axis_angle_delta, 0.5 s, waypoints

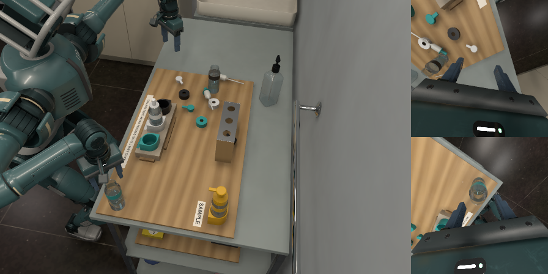R 332 -296 157, 1 0 -100, -71 -70 -1, 65. L 369 332 204, 1 0 -100, -76 65 -1, 70. Base. Camera 681 -761 1004, -9 63 -78, 98 18 3

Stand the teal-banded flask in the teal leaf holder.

right position: 0.6 -0.3 -3.6; rotation: -0.24 0.94 -0.25 0.1
left position: 0.0 0.0 0.0
base: 0.0 0.0 0.0
